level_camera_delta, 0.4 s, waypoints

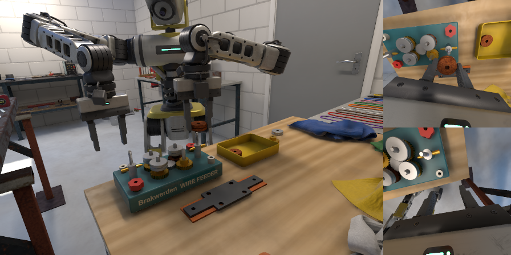R -220 207 514, 0 100 0, -84 0 -54, 58. L 10 176 539, 0 100 -1, 97 0 25, 43. Base. Camera 327, -1 32 95, 100 5 0

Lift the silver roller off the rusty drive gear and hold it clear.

R600493520500500500500 L580511565501572499490 B500500500
